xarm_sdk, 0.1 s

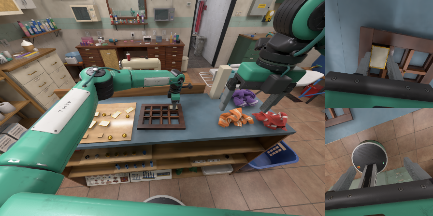R 385 -219 315, 0 0 -100, 0 -100 0, 110. L 678 -38 38, 0 0 -100, -100 -7 0, 38. Base. Camera 138 4 531, 72 5 -69, 6 -100 0
right.set_servo_cartesian([384.9, -219.3, 314.5, -180.0, 0.1, 0.0])
right.set_gripper_position(850)
left.set_servo_cartesian([678.3, -38.0, 38.4, 179.8, -0.1, -86.0])
left.set_gripper_position(290)
base.move(0.0, 0.0, 0.0)

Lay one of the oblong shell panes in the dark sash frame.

right.set_servo_cartesian([384.9, -219.2, 314.5, -180.0, 0.1, 0.0])
left.set_servo_cartesian([678.4, -38.1, 32.3, 179.8, -0.1, -86.0])
left.set_gripper_position(263)
base.move(0.0, 0.1, 0.0)
